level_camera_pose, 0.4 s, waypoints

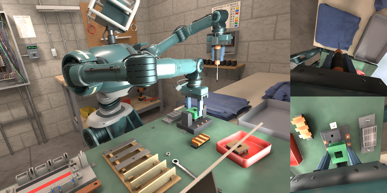R 192 327 676, 0 100 0, -58 0 82, 50. L 383 134 899, 0 100 0, 65 0 -76, 33. Base. Camera 401, -3 33 94, 99 10 0
R548582419500600500442500582050 L596534475500600500565500424033 B500500500

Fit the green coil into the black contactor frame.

R548588419500600500441500581040 L596533475500600500565500424000
